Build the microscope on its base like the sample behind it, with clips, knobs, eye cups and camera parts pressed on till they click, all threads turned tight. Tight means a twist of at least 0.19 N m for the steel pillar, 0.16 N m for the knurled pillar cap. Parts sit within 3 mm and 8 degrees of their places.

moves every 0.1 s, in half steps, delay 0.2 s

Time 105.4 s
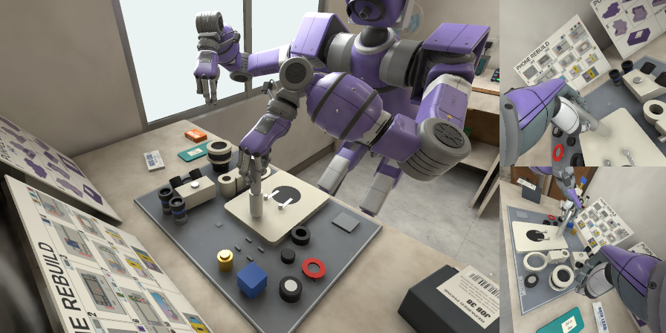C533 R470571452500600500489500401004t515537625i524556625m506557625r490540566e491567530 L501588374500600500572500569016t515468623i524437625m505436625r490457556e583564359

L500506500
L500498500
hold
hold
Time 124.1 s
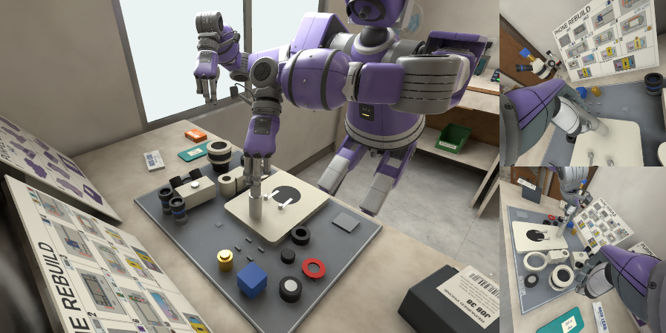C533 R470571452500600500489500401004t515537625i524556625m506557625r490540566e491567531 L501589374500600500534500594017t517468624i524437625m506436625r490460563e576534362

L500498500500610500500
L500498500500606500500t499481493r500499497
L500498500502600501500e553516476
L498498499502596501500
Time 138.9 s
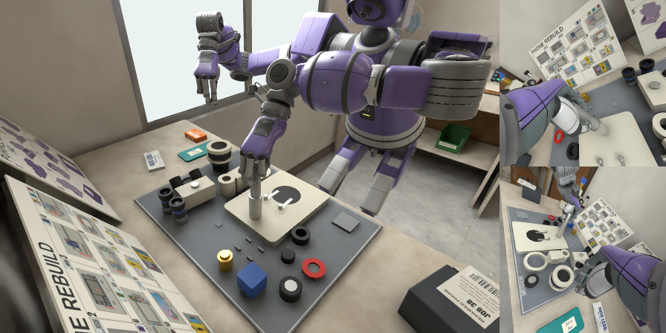C533 R470571452500600500489500401004t515537625i524556625m506557625r490540566e491567531 L501589374501600500568500573017t516469624i523437625m506437625r490460562e585535356

L500500500502602501500t498482494r500499497
L500500500501598503500t495485495i499509497m501506497e536516484
L499498502501594503500t493484494m501506497r500499497
L501498498500586500500t491486495i499507498
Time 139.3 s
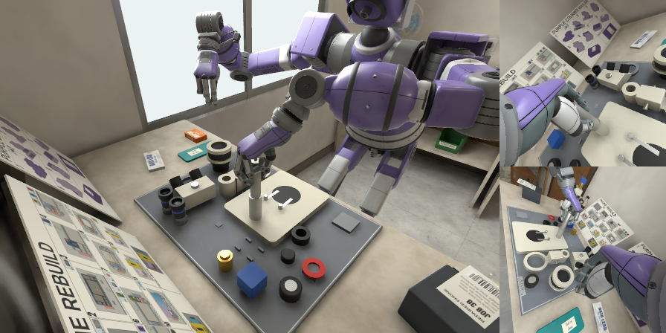C533 R470571452500600500489500401004t515537625i524556625m506557625r490540566e491567531 L501589374500600500600500505015t521468624i524439625m505438625r490459559e596539350

L500498496500564500500i499504499r500499498
L500498496500544500500
L498498493500534500500t489487496i500502500m500508497r500499499
L498498493500530500500t487489496
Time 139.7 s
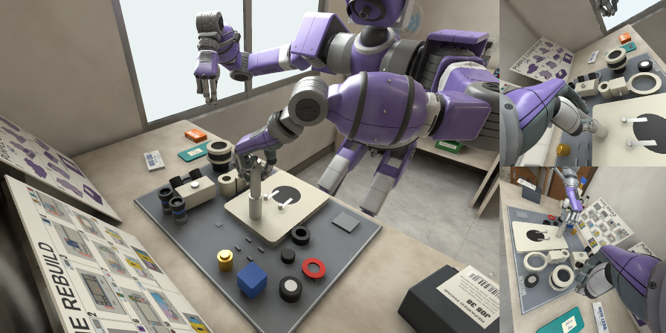C533 R470571452500600500489500401004t515537625i524556625m506557625r490540566e491567531 L501589375500600500590500457012t522466623i523442624m506437625r490458556e595544351

L498498493500530500500e482524508
L497500492498530499500t488494497i500499500m501505498r500499500
L497500492498532499500t490499499i500496501m501503499
L496498490498532499500t490501500i500497501m501502500
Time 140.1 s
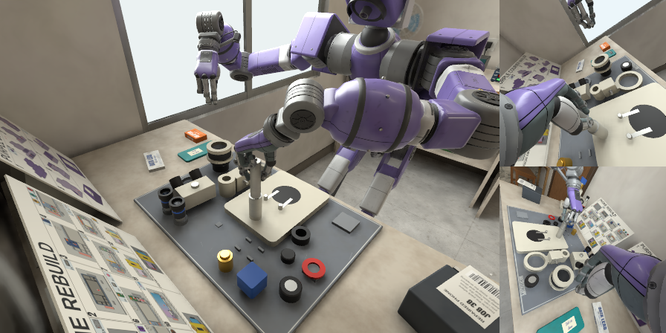C533 R470571452500600500489500401004t515537625i524556625m506557625r490540566e491567531 L502589375500600501578501438010t522465623i523443624m506438625r490457556e591548352

L495498491498534499500t490502500r500501501
L497500492498536499500t492499500i500501500m500504499r500501502
L497502497500538500500t495496499m499503499
L498502499500538500500t499494499r500501502
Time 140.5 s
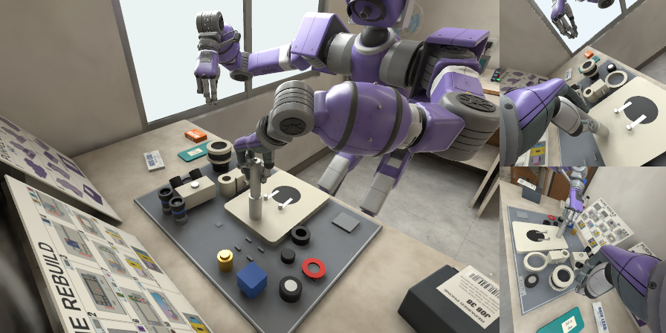C533 R470571452500600500489500401004t515537625i524556625m506557625r490540566e491567531 L501589374499600500560501420018t519471624i524439625m507437626r490457557e586550355

L498502499499538497500t498495499
L498502499499552497500t499498500i500501500m500501500r501500500
L500500500499564497500t499500500i500500499m501499500r500499499
L500500500499524497500t499501500i500499500m501498500e472486521
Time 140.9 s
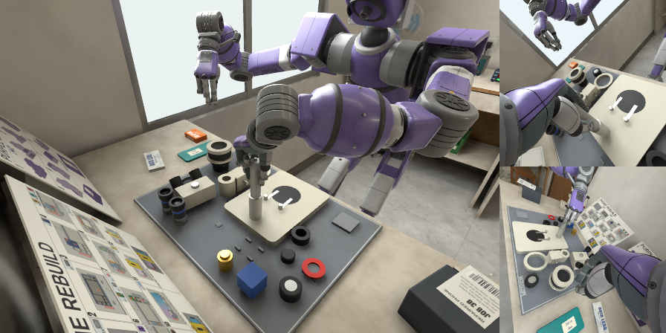C533 R470571452500600501489500401004t515537625i524556625m506557625r490540566e491567531 L501589374499600501532501405018t521471625i524438626m506438626r490458558e577549361

L502500501499464497500t499502500i500499500m501497500
L503502499498420499500t499501499i500498500m500497500
L503502499498400499500t499504500i500495500m500495500
L502500501500396500500t497503500i500495500m500495500r500502504e585490454
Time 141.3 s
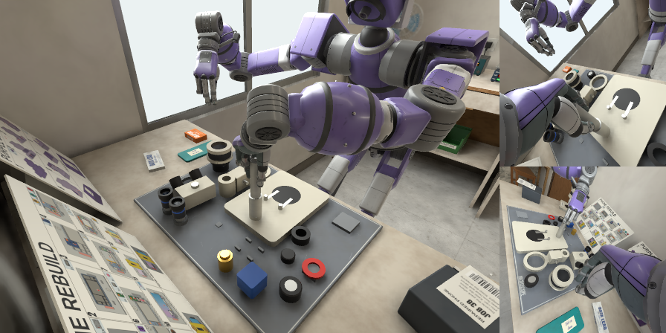C533 R470571452500600500489500401004t515537625i524556625m506557625r490540566e491567531 L501589374500600500546500411023t520473625i524436626m507435626r490457558e581549358

L501500503502400501500t496502500i500496500m500497500r500502506
L499498502502406501500r500502506
L499500502500410500500t498500500r500501504
L499500502500410500500e505486498
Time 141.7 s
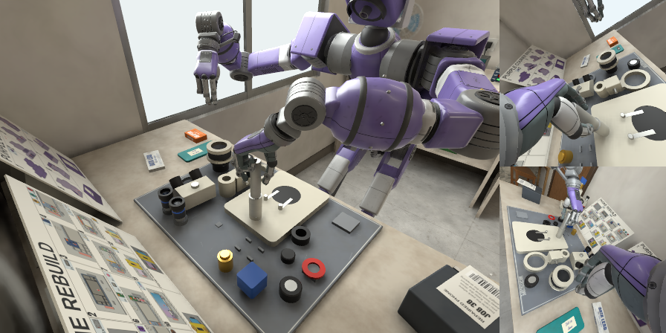C533 R470571452500600500489500401004t515537625i524556625m506557625r490540566e491567531 L501589374501600500594499466031t517476624i524431625m507430626r490460563e595546351

L500500500500404500500r500500502e485514505
L500500500499394502500
L498498499499388502500
L498496499499388502500t499497500i500502500m499503500
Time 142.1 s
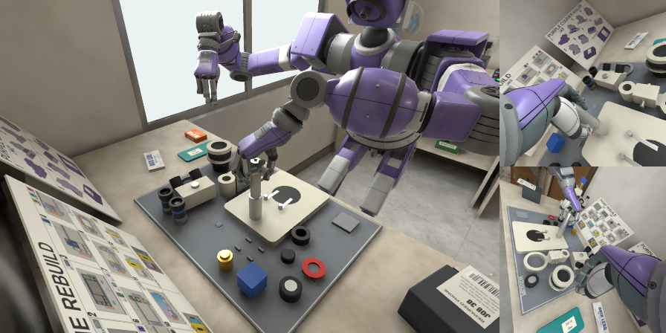C533 R470571452500600500489500401004t515537625i524556625m506557625r490540566e491567531 L501589374501600500593499536031t516476625i524431625m507430626r490460566e593546351

L498500499500390500500t499495500i500505500m499506500e420494546
L498502499501390498500t499495500i500505500e418484554
L499500502499398497500t500499500i500501500m500501500e420462561
L501500503499416497500t501493498i499503499m500503498r500500499e440450554
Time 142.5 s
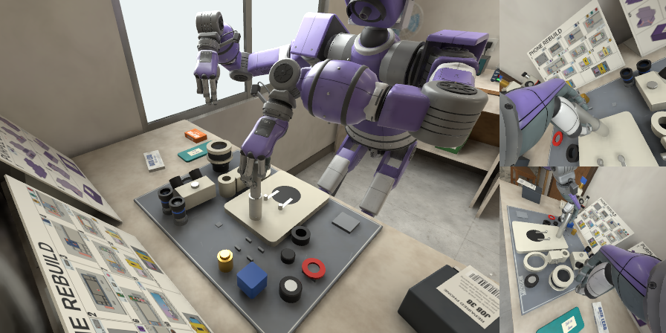C533 R470571452500600501489501401004t515537625i524556625m506557625r490540566e491567531 L501589374499600501536499593022t515472625i524435625m506435626r490460566e577544360

L502498501499450497500t502486496i499506498m500507497r500500497e467462534
L500498500498480499500t502479493i498510497m500511496
L500498500500496500500t502481494r500500497
Li499510497r500500497
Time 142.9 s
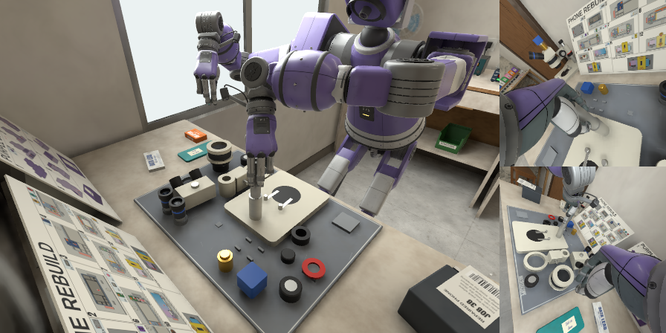C533 R470571452500600500489500401004t515537625i524556625m506557625r490540566e491567531 L501589374500600500496500600018t515469624i524436625m506436625r490460564e568536368

L501498498500504500500t503481494
L501498498500530500500r500500497
L500498500500562500500i498509497r500499497
L500500500500588500500e562488451
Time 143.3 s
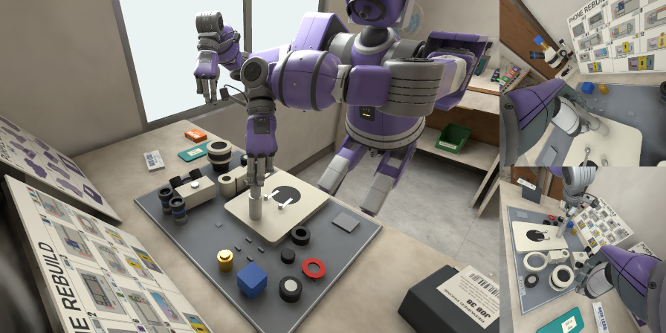C533 R470571452500600500489500401004t515537625i524556625m506557625r490540566e491567531 L501589374500600500505500600017t516469624i524437625m506437625r490460560e570536366

L498500499500602500500t499482494i498508498m500507497r500499498
L500500500500582500500t495483494r500499498
L500500500500552500500t492485495m500506498
L500500500502540501500t490487495i499506498r500499499
